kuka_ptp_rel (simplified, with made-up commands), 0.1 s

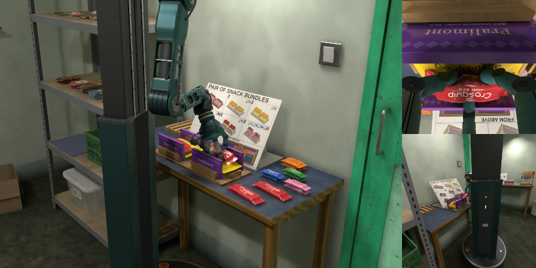R joints -84 -23 111 -31 -102 -32, 176 176 79, 19 33 -93, -52 83 19, 38, tips 0 -27 153, 24 14 152, -23 13 152. Torso joints 824. Base. Camera 614 -1328 730, -30 89 -34, 95 32 1

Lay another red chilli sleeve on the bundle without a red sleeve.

PTP_REL {A1 -0.96, A2 -0.99, A3 0.60, A4 -0.43, A5 1.24, A6 1.98}
GRIP(55.0)
SET_thumb({thumb_x 0.0, thumb_y -7.1, thumb_z 0.4})
SET_index({index_x 6.1, index_y 3.1, index_z 0.5})
SET_middle({middle_x -6.1, middle_y 3.6, middle_z 0.5})
